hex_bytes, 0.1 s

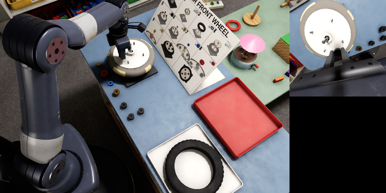R -92 714 584, -1 100 0, 38 0 -93, 24. Base. Camera 843, 0 88 47, 100 0 0

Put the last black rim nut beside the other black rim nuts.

81888581C8057FEA34FF4800800800
